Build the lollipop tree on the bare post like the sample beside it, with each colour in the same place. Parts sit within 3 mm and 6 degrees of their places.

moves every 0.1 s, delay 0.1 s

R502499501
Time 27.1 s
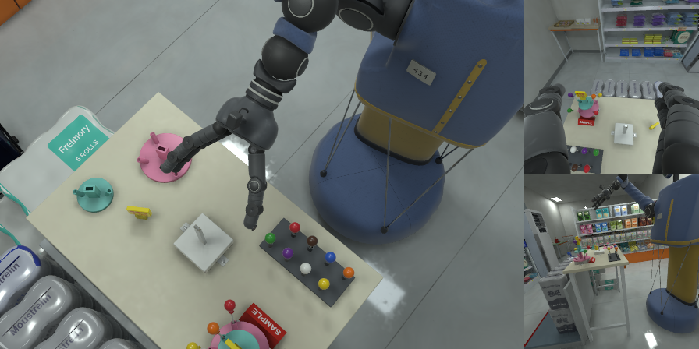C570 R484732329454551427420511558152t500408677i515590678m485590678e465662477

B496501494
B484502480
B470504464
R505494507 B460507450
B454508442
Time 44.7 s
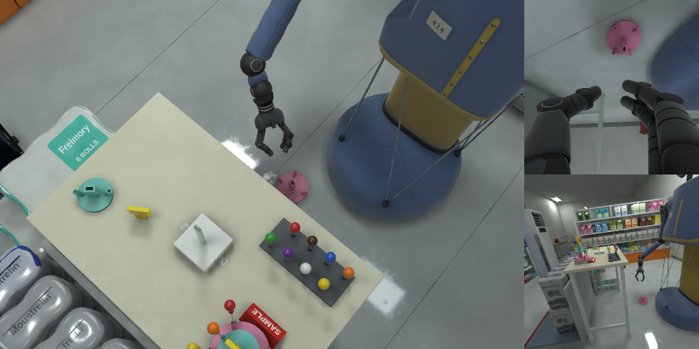C570 R522990451524581446591500541033t500471676i515527678m485527678e547863579

R517550496e514523476
R517549497e513522474
R517549497e512522473
R517548497501500500500e511522472
R516544496e509520471
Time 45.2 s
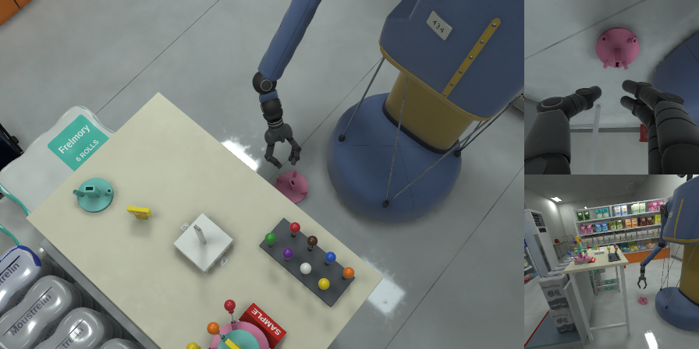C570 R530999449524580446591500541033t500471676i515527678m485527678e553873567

R514538497e507516474
R509527497e504512481
R505515498e502507488
R503506500
hold
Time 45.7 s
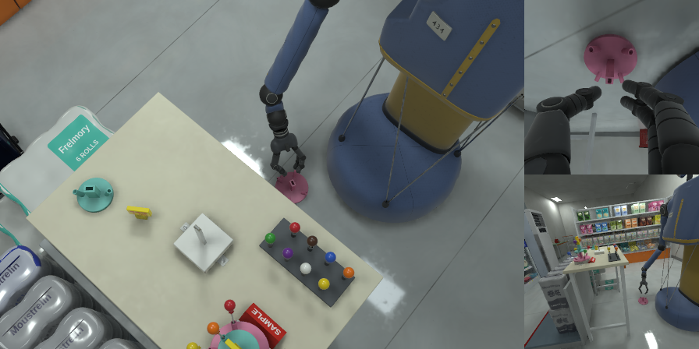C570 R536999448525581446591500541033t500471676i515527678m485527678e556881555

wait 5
R500499500
hold
hold
R500505498
R500511495
R500518491
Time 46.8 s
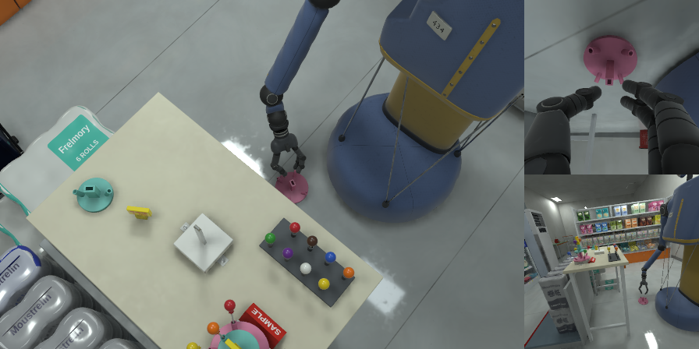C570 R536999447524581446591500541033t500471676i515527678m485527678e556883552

R501523489500500501500
R505524486
R507521486
R505516488
R503510492
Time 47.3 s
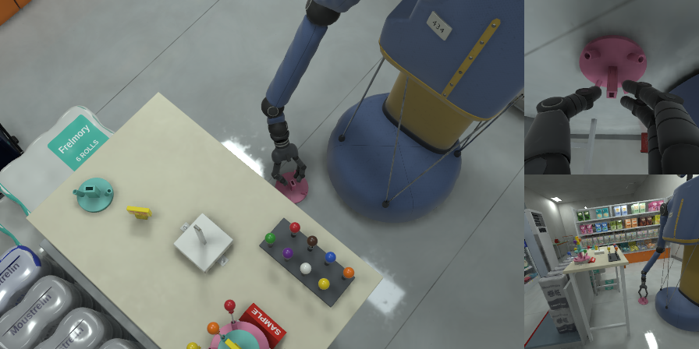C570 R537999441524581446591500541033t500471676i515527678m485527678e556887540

R502504497
hold
R501499500
hold
R500499500t500503501i500496500m500495500
Rt500504501i500495500
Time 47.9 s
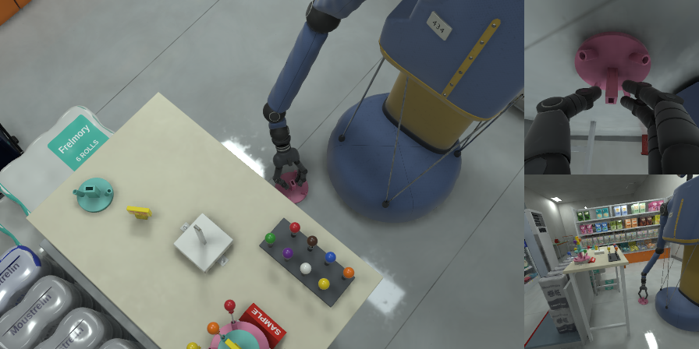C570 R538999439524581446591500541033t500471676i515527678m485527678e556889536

Rt500504500i500495500m500495500
Rt500506500i500495500m500494500
Rt500506500i500495500m500495500
Ri500495500m500494500
Rt500506500i500495500m500494500
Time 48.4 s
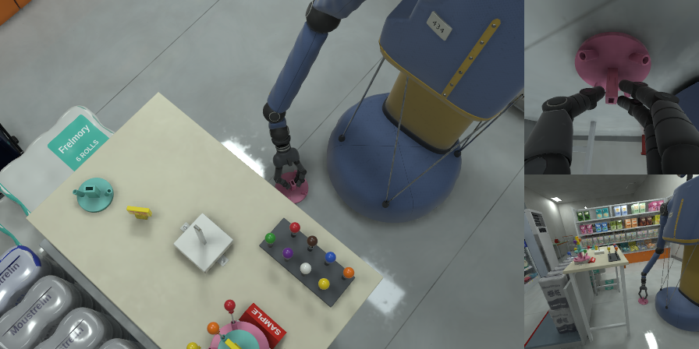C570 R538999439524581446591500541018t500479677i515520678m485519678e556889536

Rt500502499i500499499m500499499
Rt500512495i500492497m500491496
Rt500522489i500484493m500483492
R500498499t500530485i500477490m500477490
R500493500
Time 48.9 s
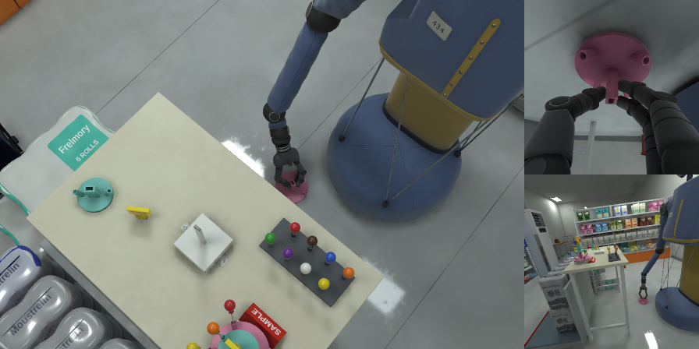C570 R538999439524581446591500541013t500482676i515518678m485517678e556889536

R500487500t500527486e503498511
R499477500m500477490e504495519
R498468500499499500500e502491526
R496461500e498488528
R495459499499498500500e496487527
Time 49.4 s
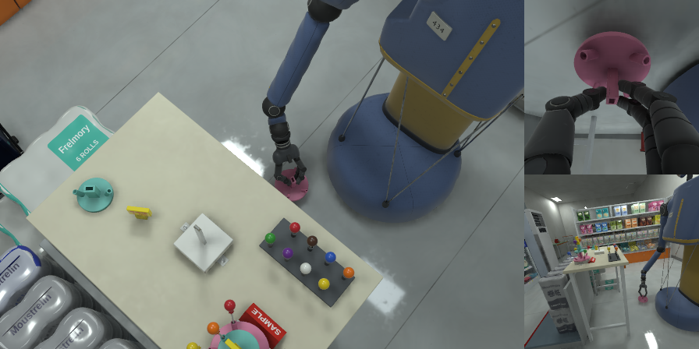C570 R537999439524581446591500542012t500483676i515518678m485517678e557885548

R493457499499497499500e492487525
R491456497499497499500
R489455498499497499500
R488453497498496499500
R488452497498495499500e482485516
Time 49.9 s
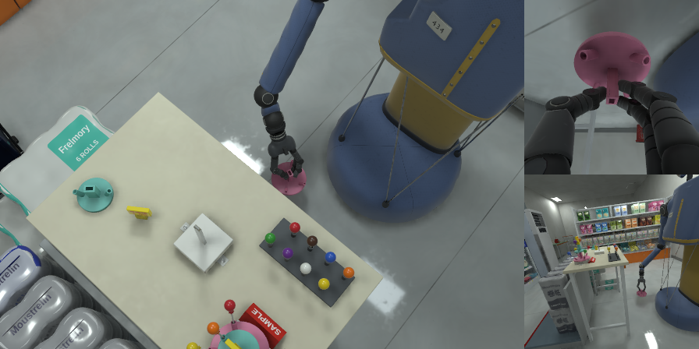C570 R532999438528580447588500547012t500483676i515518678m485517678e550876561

R487451497499495499500e481485514
R486449497499495499500e478483513
R486449497498495499500e477483512
R486450497498495499500e476483511
R486449497498495498500e474483509
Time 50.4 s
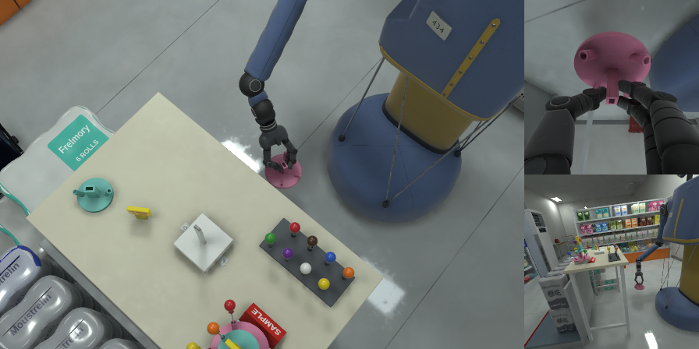C570 R526986436533579448584500554012t500483676i515518678m485517678e542869567

R486449497498495498500e474482507
R486451497499495499500e475483505
R488456497499496499500
R490462497499496499500
R493472498499497499500
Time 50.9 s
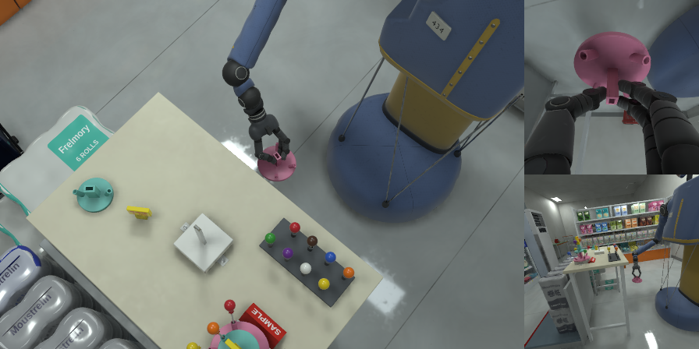C570 R519960435538578450580500561012t500483676i515518678m485517678e529859572

R496483499499498499500
R499492500
hold
hold
hold
hold
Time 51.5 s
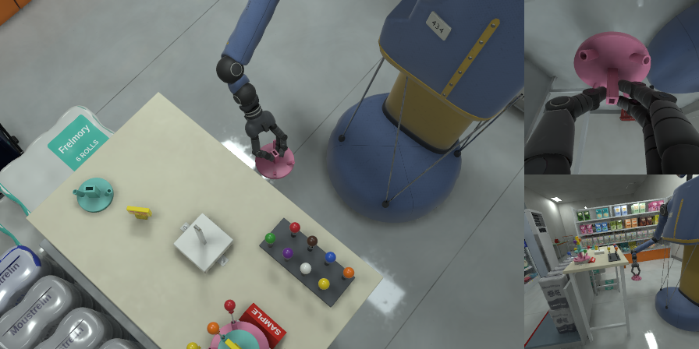C570 R517954435540577450578500563012t500483676i515518678m485517678e524856573

R500492499
R499484498500499500500
R498473497500498500500
R497462495499497499500e487489501
R495452494499497499500e483486501
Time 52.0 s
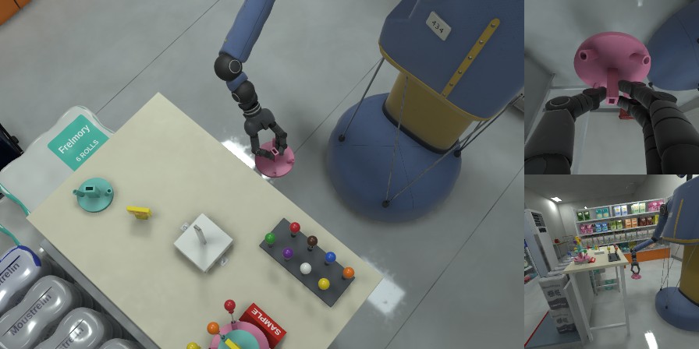C570 R516946434541577451577500564012t500483676i515518678m485517678e521854573

R495447494499497499500e479483501
R495445494499497499500e477481501
R495445494499497499500e477481499
R496444494499497499500e478481498
R497444495499497499500e478481498
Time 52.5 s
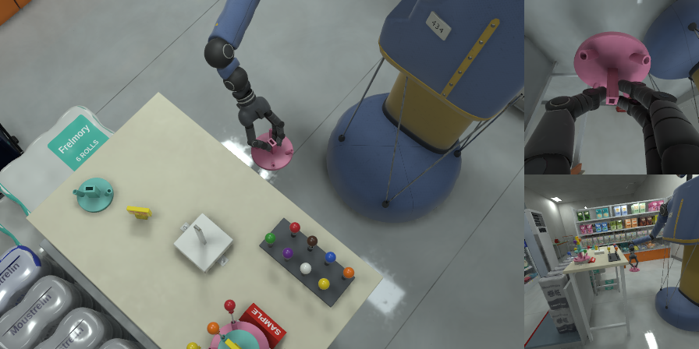C570 R513914430545575452573500568012t500483676i515518678m485517678e508842574

R497445496499497499500e478480498
R497445495499497499500e479480497
R498444495t500526488i500477490e479479497
R497445496500498499500e480480497
R498446497
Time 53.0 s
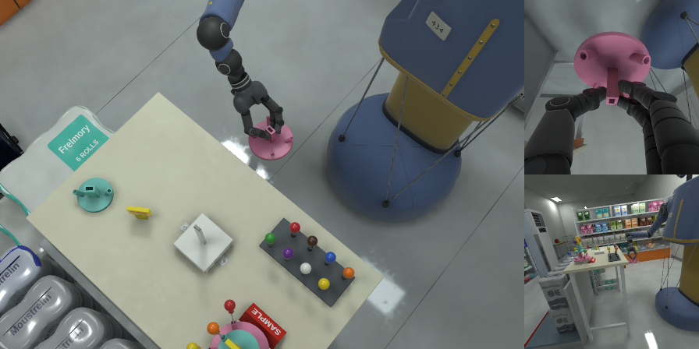C570 R512887428547575453570500571012t500483676i515518678m485517678e499833572

R498445497499499499500
R499444497499499499500
R499444497
R499444497e482478494
R499444498e484480494
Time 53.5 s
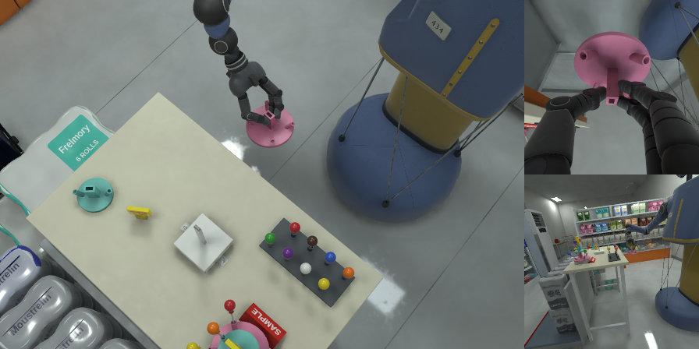C570 R510854427548575454569500572012t500482676i515517678m485517678e485818569

R501445498
R500446498
R500448498
R500450497e485470497
R500457496e487460504
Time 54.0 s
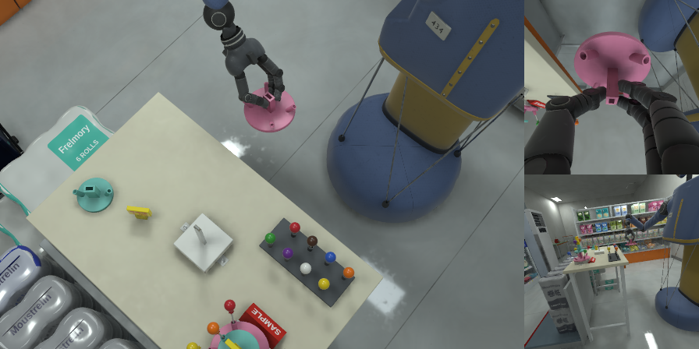C570 R510825426548575454569500572012t500482676i515517678m485517678e475802565

R499464494e489455507
R499468493e491462503
R498470493e492479496
R498474491e491496486
R498478490500499500500e490503481
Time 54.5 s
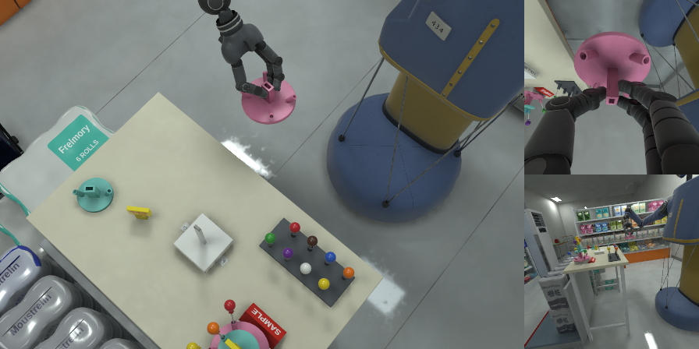C570 R508810424548575454569500572012t500482676i515517678m485517678e470787564

R498479489e490502481
R498479489e491497484
R498479489e491490486
R497482488e492485490
R496485486500499500500e491482488
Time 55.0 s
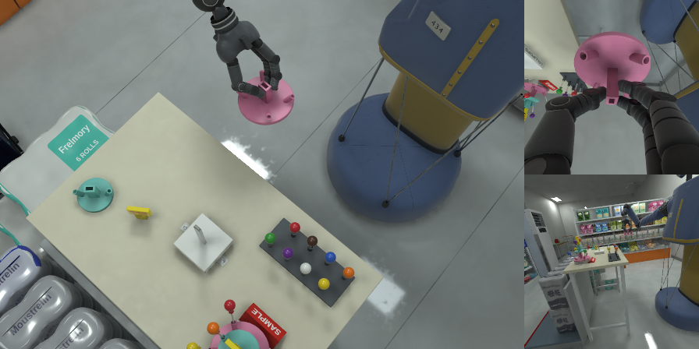C570 R506799418548575455568500573012t500482676i515517678m485517678e464787552

R496485485e491482487
R496485485500500501500e492483488
R496486485500500501500e493484489
R495487482e492483486
R494488478501500501500e491483482
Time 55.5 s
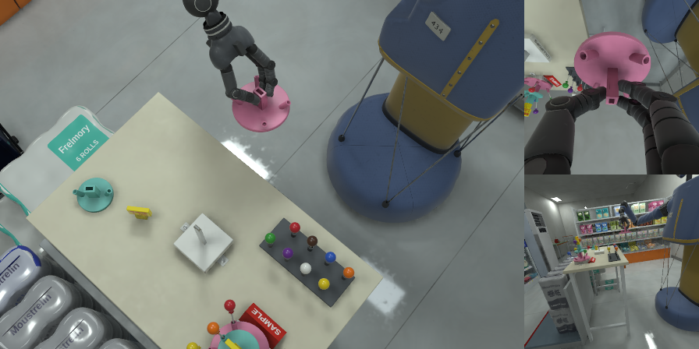C570 R503791408549576457567499574012t500482676i515517678m485517678e457777540

R494489477501499501500e491483480
R493490476e492484481
R491491470501499501500e491483474
R489492464e490482468
R487494458501499502500e490478464
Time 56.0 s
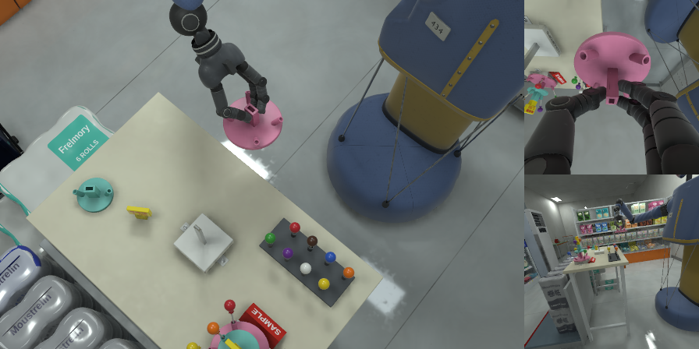C570 R498787392549577460565498576012t500482676i515517678m485517678e452767524

R485496453502499502500e492479458
R484496450502499502500e492477454
R485496449501499502500e495474454
R486496452501499503500e498469460
R487497456501499503500e500467465
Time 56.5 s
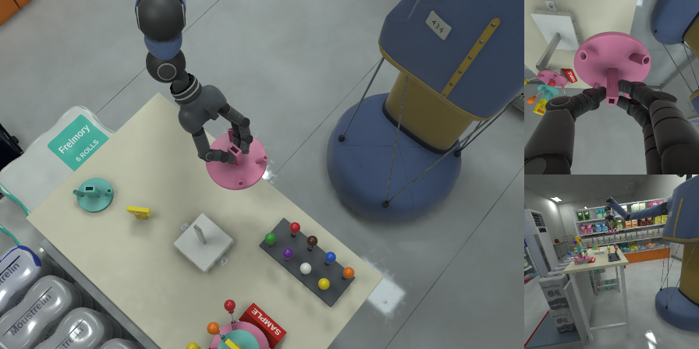C570 R489786367548580464563497578012t500482676i515517678m485517678e449756503

R488497464e503469470
R492495475500500502500e503473481
R497498488e502485492
Re501493499
hold
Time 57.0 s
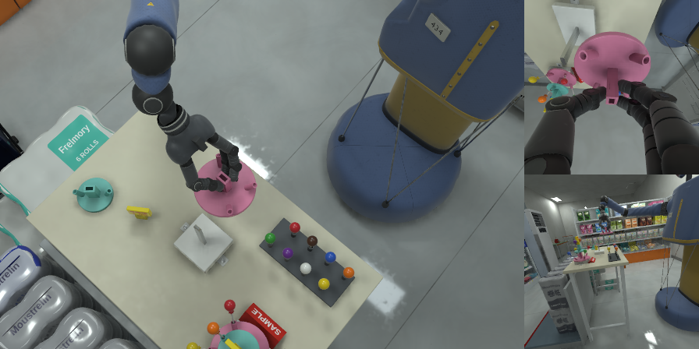C570 R484786353547582466562497578012t500482676i515517678m485517678e450741489

R502499500
R502498499500500500500
hold
hold
hold
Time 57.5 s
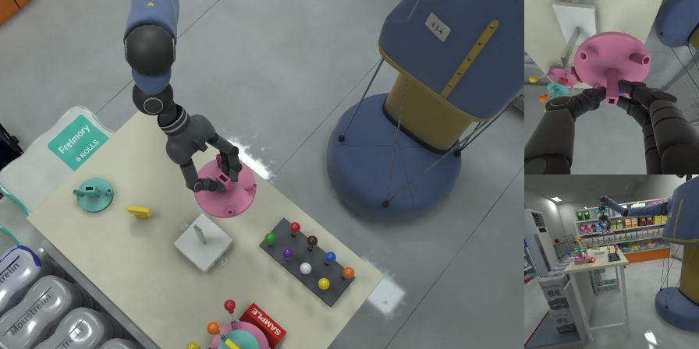C570 R485786353547582466562497578012t500482676i515517678m485517678e449741489

hold
hold
R503499501
hold
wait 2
R498498495e501492498
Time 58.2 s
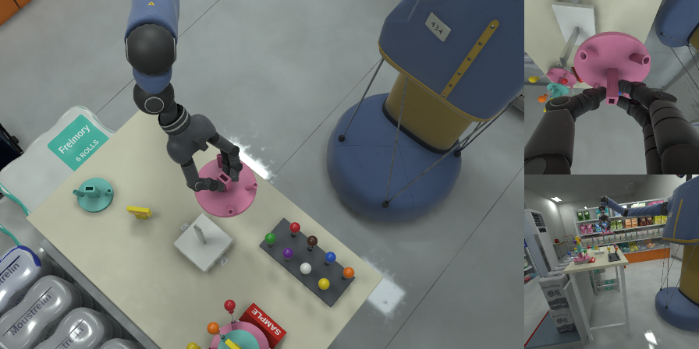C570 R485786353547582466562497578012t500482676i515517678m485517678e449741489

R494498488e503481493
R487498478e505474483
R481499470500500500500e506473476
R477499466e508474468
R476499465e507485465
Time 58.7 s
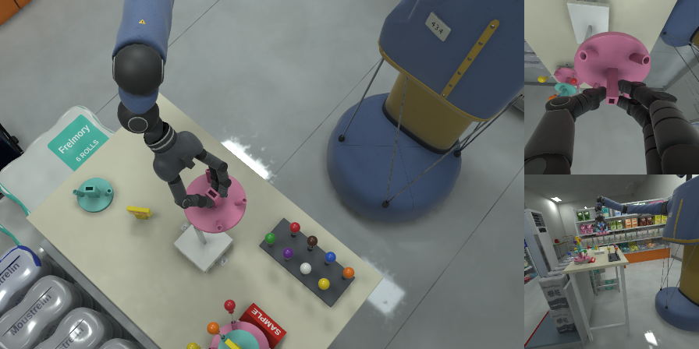C570 R476786340548581467562496579012t500482676i515517678m485517678e453728478

R481502471e505496469
R487506481e503501478
R494509491e501504489
R500510498
R503513501t500525488i500476489
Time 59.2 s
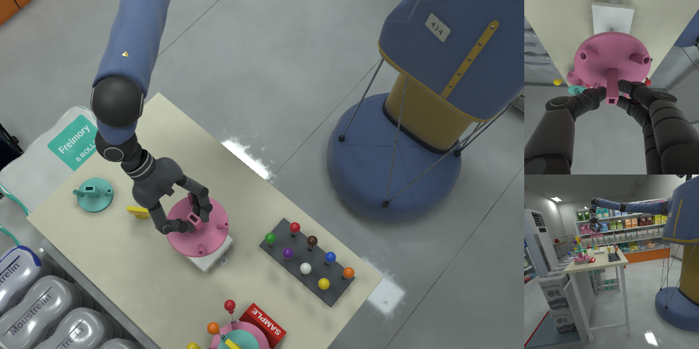C570 R469791331547581466562497578012t500482676i515517678m485517678e454727469

R502515500
R501524500
R502534500
R502539500
R503540500
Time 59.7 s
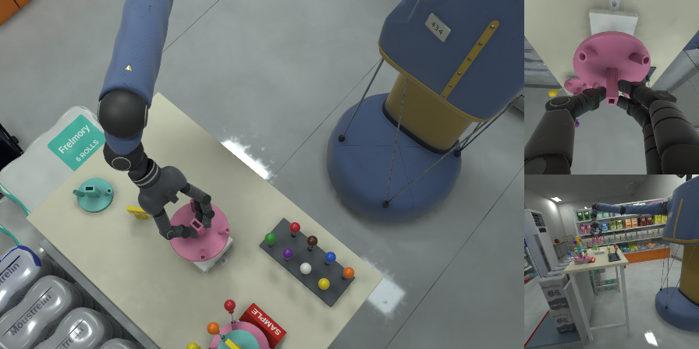C570 R469806331547582466562497578012t500482676i515517677m485517678e452736469

R503540501
R503539500
R503534500
R503527501
R503518501
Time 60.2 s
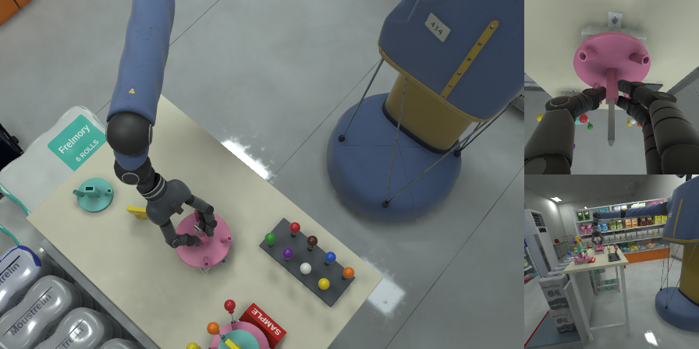C570 R469826331547581466562497578012t500482676i515517677m485517678e451746470

R503512500
R503505500
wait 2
Rt500514495i500488496m500488496
Rt500499500i500499500m500499500
Rt500498500i500501500m500501500
Rt500498500i500503500m500503500
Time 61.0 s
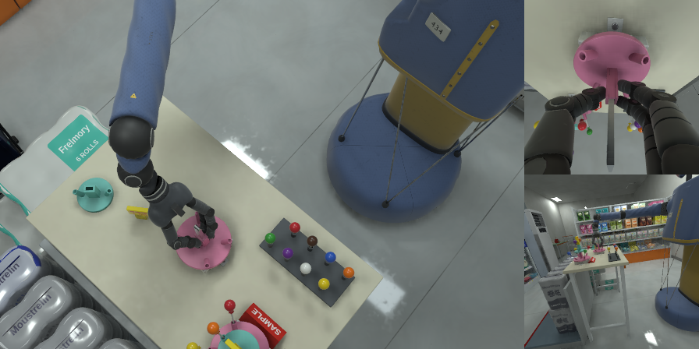C570 R469829331547581465562497578015t500480676i515517678m485517678e451748470

Rt500498500i500504500m500504500
Rt500493500i500508500m500509500
Rt500492500
Rt500495500
Ri500503500
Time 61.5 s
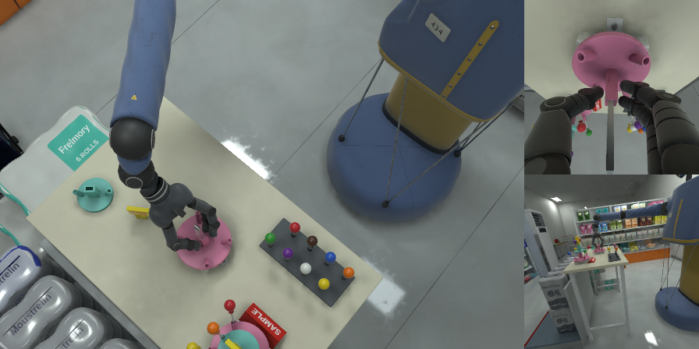C570 R470830331547581466562497578031t500472677i515525678m485526678e451748469

hold
R500496501
R498491503
R493483507
R488473511
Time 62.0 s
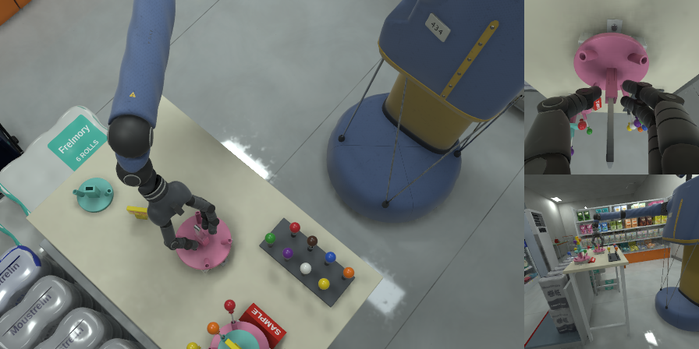C570 R469828332547581466562497578033t500471677i515527678m485527678e451748470

R486463515500501500500
R486456517501502500500
R495453516501504501500
R511454512500507501500
R527464507500510501500
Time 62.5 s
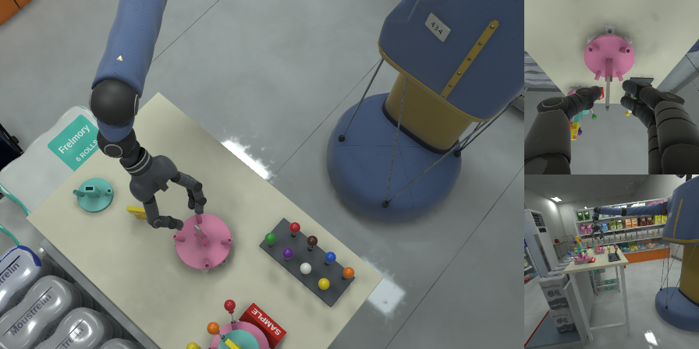C570 R464804340544582462568498574033t500471677i515527678m485527678e450738481

R542481500501512501500
R551497495501513501500
R554508494500513501500e498511508
R552515495500512501500
R550519496500512500500
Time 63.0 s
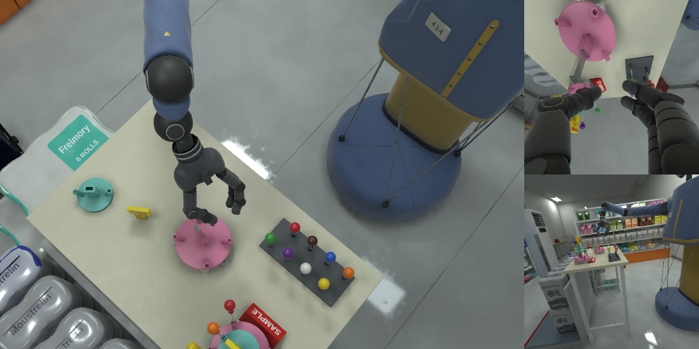C570 R489803339531583454583499555033t500472677i515527678m485527678e450741486

R546521496500511500500
R540521496500510501500
R532517497500507501500
R521510498499504500500
R511505499
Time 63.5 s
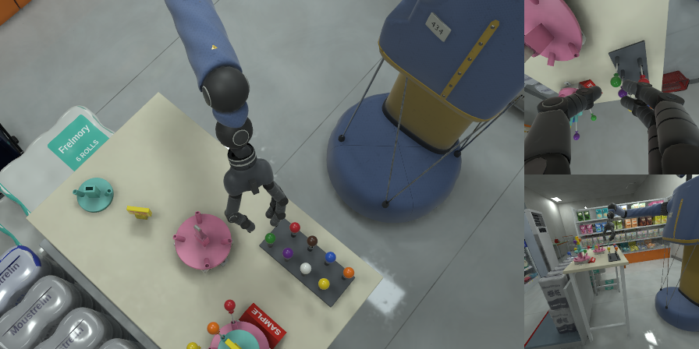C570 R507813337522584450591500541033t500472677i515527678m485527678e449746481

R505501500500501500500
hold
hold
hold
hold
R502502498e500500500
